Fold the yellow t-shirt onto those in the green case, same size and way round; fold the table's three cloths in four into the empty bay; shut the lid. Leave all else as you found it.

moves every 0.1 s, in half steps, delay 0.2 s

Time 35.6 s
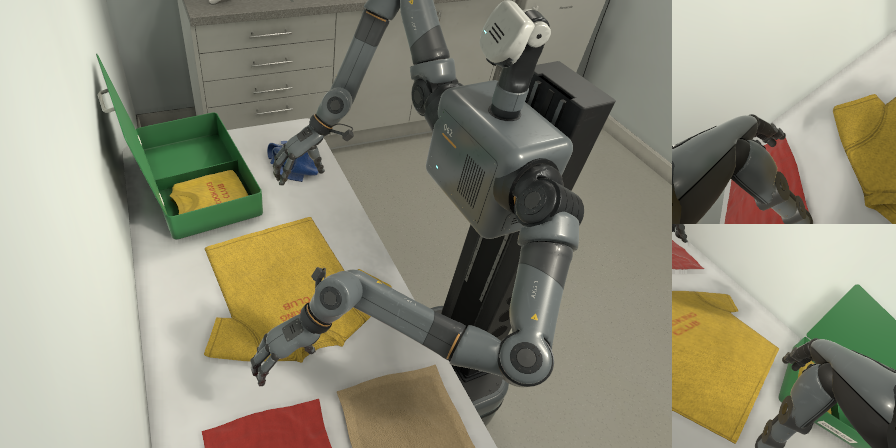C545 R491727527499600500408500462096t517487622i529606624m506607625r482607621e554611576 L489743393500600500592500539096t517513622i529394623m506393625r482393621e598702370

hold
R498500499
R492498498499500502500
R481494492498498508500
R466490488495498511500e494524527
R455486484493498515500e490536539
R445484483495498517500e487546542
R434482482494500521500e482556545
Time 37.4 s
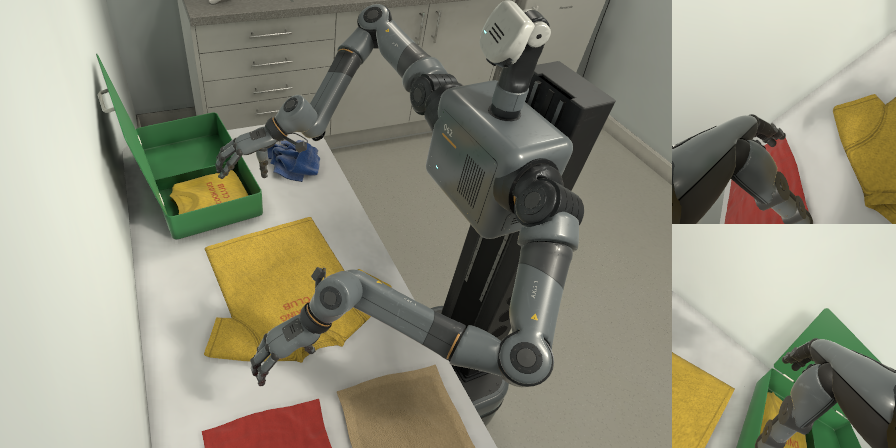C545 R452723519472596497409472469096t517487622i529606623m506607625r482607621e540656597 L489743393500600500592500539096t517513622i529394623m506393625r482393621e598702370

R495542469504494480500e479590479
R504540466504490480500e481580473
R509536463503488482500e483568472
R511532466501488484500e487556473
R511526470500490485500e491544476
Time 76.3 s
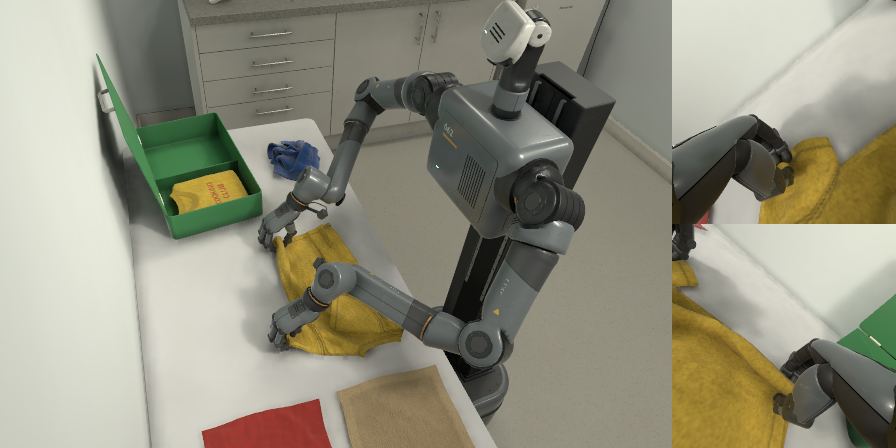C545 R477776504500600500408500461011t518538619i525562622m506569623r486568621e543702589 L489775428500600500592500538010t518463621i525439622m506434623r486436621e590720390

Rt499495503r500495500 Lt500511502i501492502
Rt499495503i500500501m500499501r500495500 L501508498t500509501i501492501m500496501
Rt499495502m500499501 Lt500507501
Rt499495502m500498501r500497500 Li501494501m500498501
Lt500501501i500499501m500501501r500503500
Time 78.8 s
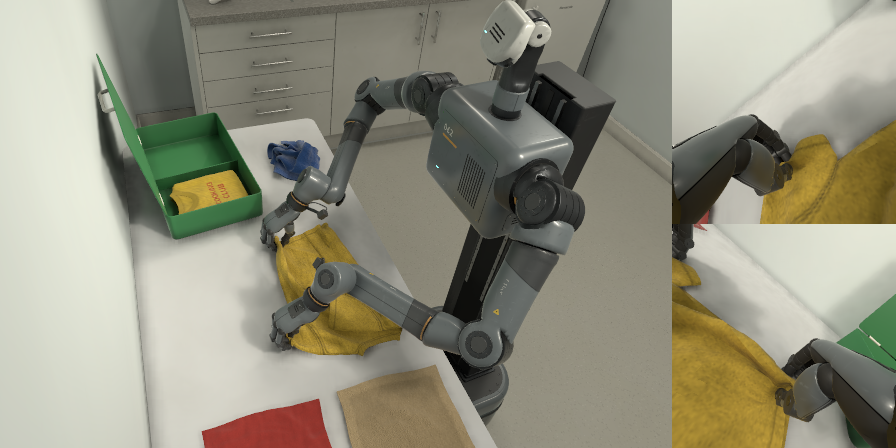C545 R477776504500600500408500461000t517542620i525558623m506559623r486559621e543702589 L489775428500600500592500538000t517456620i525442623m506441623r486441621e590720390

Rt502515494 Li499511496m500504499
Ri499488496r500499500 Lt503485493
Rm500495498r500499500 Li499512496r500501500
Rt502516493i499487496r500498500 Lt503484493
Rm500494498 Lm500504499r500501500
Rt502517493 Lr500501500
Ri499487495r500499500 Lr500501500
Lt503483492i499513495m500504498r500501500
Rt502518492i499486495m500494497r500499500
hold
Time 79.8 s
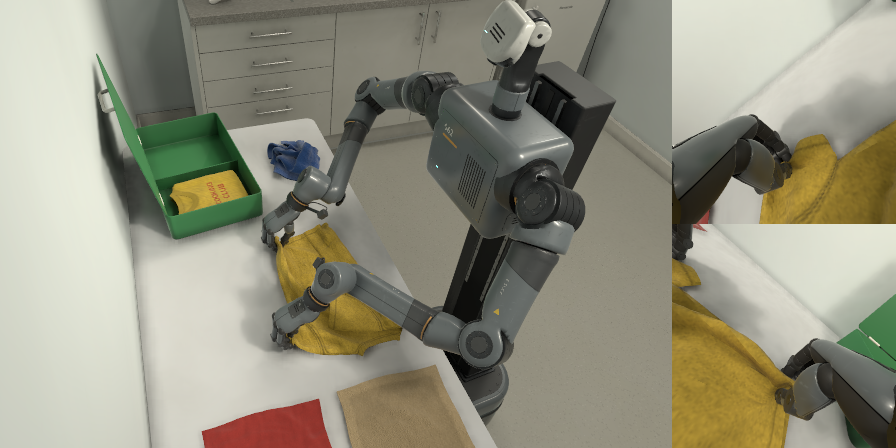C545 R477775504499600500408499461000t517542621i524557624m506558624r487553621e543702589 L489774428499600500592501538000t517456621i524442624m506443623r487445621e590720390

hold
Rm500493497r500499500 L502506501
R499500502 L502500501
R499494502 L504492501
R500484500t503519492 L506478502501498498500
R502476501e492482506 L508466502500498500500
R502472501 L511458505
R504472501i499485494 L515456507499498502500
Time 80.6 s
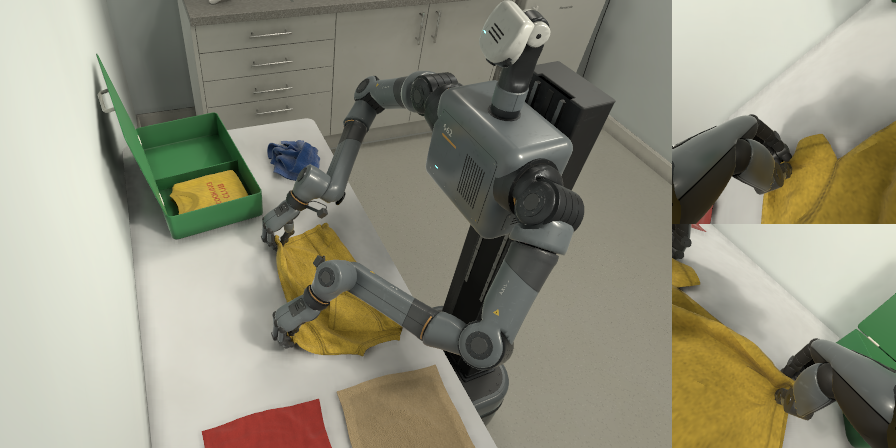C545 R477774504500600500408500462000t517542621i524557624m506557624r487552621e543701590 L490772428500600500592500539000t517455621i524442624m506443623r487446621e590720389

R504472501499498502500 L518456510499496502500
R505476504 L522456511499496502500e505494491
R510478503499498504500 L525456514499498504500
R509480505497498503500 L529458515497498503500
R511482505497496503500 L533462516498498501500
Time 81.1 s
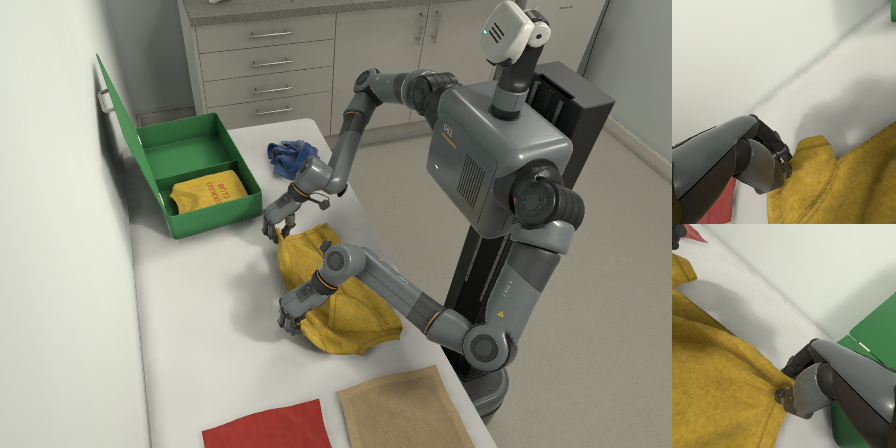C545 R478767504499600500408499461000t517542622i524557624m506557624r487552621e542696592 L494761430499600500591501541000t517455621i524442624m506443623r487446621e591719387

R511484505499496504500 L533468516499496504500
R511486505498498506500 L534474519498496506500
R510486507496498507500 L538480520496496505500
R514490509496496507500 L542482521496496507500
R516490509495496509500 L545486524495496509500e516506501
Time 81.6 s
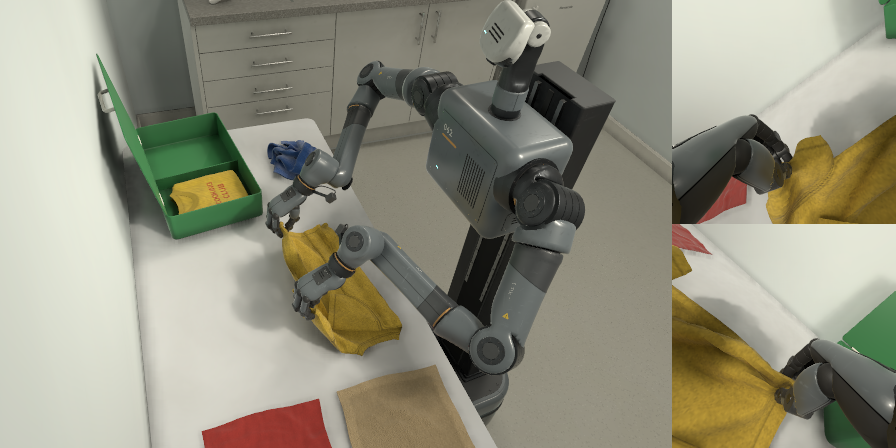C545 R481762505495600498409494459000t517542622i524557624m506557624r487552621e545692596 L502751435494600498590506543000t517455621i524442624m506443623r487446621e595719386

R516492509495498509500 L545490524495494509500e514506502
R516496509495498509500r500499500 L545496524495494509500
R517502507495496509500 L543504524495496509500
R518504510495496511500e530498511 L541512523493496508500
R518508510495496511500 L540522521493494508500
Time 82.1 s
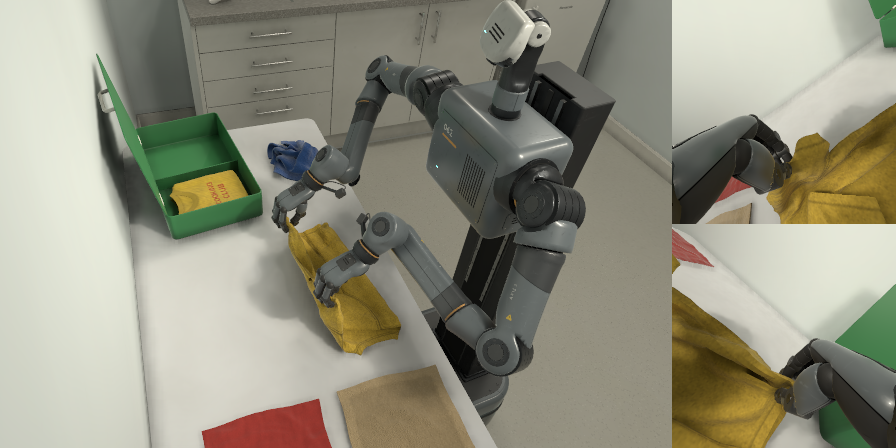C545 R484760508487599493411485456000t517542622i524557625m506557624r487552621e551690599 L514748441486599493587515547000t517455621i524442624m506443623r487446621e600722387

R518512510495496511500 L540530521495494509500
R518516510495496511500 L538534520495496509500
R516516509495498511500 L534536519493496510500e517508507
R517518507495498511500 L532536518493498510500e512508508
R515520507495496511500 L529538515495498509500e514508509
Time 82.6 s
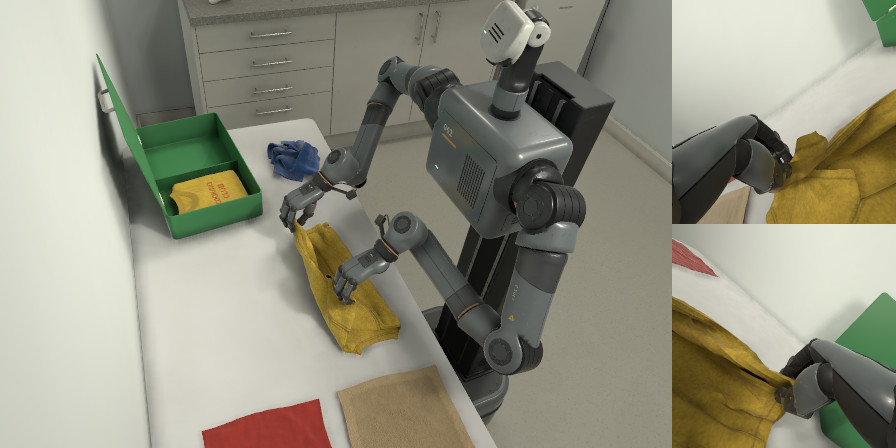C545 R489762510477597488415474454000t517542621i524557625m506557624r487551621e561692602 L524754446478597487583525550000t517455621i524442624m506443623r487446621e606725390

R512520508495496509500 L523536513496498507500
R512518508496496507500 L520534510496498507500
R509514505496498505500 L515526507496500505500
R506512502496498505500 L511520505497500503500
R502506501m500493497
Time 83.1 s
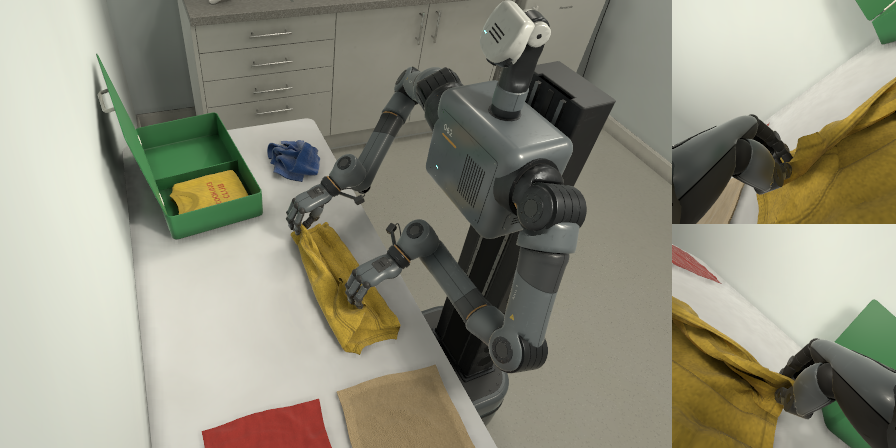C545 R492767512470594483419465453000t517542621i524557625m506557624r487551621e574699600 L531763450470594481579535550000t517455621i524442624m506443623r487446621e609727393

hold
hold
R500500500
L501500498
hold
hold
